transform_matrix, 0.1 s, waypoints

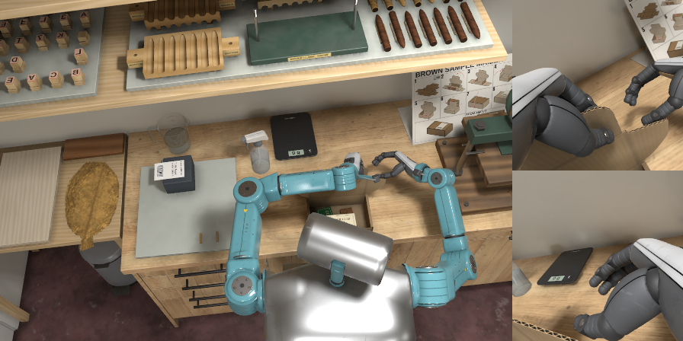R 547 -206 156, -2 87 -50, 100 2 0, 40, tips 15 20 124, 21 74 126, 4 75 125. L 488 -135 229, 6 -36 -93, -100 -2 -6, 0, tips 16 -39 124, 21 -51 125, 5 -52 124. Base. Camera -391 107 1676, 53 6 -84, -1 -100 -8
right matrix: -0.011 1.000 -0.020 0.547 0.500 0.022 0.866 -0.206 0.866 -0.001 -0.500 0.156; gripper: 0.040; thumb: 0.015 0.020 0.124; index: 0.021 0.074 0.126; middle: 0.004 0.075 0.125
left matrix: 0.001 -0.998 0.061 0.488 -0.935 -0.023 -0.355 -0.135 0.356 -0.056 -0.933 0.229; gripper: 0.000; thumb: 0.016 -0.039 0.124; index: 0.021 -0.051 0.125; middle: 0.005 -0.052 0.124
base: 0.000 0.000 0.000

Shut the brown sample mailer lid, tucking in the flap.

right matrix: -0.014 0.999 -0.035 0.547 0.500 0.037 0.865 -0.207 0.866 -0.005 -0.500 0.156; thumb: 0.015 0.019 0.124
left matrix: 0.002 -0.998 0.061 0.490 -0.935 -0.024 -0.355 -0.134 0.356 -0.056 -0.933 0.228; thumb: 0.018 -0.064 0.112; index: 0.019 -0.031 0.115; middle: 0.005 -0.046 0.121
